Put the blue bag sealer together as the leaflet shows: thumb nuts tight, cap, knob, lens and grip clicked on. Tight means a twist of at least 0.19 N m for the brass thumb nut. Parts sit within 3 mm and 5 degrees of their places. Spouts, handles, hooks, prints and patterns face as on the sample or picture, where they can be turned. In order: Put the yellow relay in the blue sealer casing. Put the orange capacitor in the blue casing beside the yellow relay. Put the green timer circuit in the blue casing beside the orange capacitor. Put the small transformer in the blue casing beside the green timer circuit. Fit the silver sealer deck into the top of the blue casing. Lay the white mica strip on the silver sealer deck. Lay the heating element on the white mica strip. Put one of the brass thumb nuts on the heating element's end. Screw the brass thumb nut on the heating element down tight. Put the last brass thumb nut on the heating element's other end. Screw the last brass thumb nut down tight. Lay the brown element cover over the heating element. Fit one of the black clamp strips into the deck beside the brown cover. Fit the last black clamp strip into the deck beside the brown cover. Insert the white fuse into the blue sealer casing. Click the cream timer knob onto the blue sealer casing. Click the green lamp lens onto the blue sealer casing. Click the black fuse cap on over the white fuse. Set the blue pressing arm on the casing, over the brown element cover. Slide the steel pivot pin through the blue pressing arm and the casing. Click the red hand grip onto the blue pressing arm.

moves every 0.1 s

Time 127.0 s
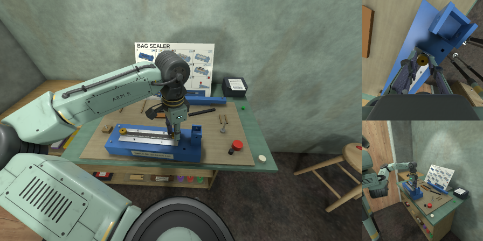C547 R494602331500600500530500405025e418556285

R499500500500556500500e501501501
R499500500500555500500e501501501
R499500500500555500500e500497498
R499500500500555500500e500503501
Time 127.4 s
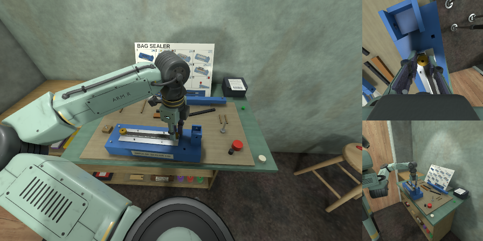C547 R494602331500600500449500414025e418557284

R499500501500554500500e500500500
R499500501500554500500e501498500
R499500501500555500500e501498500
R499500501500556500500e501502502
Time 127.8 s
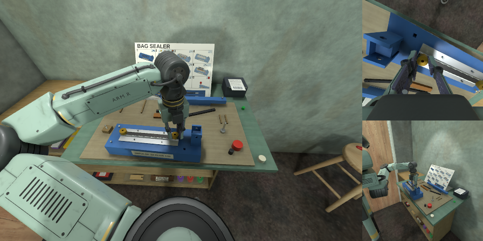C547 R494602331500600500402500478025e418557285

R500500501500556500500e500501501
R500500501500556500500e500507504
R500500501500555500500e499517508
R500500501500551500500
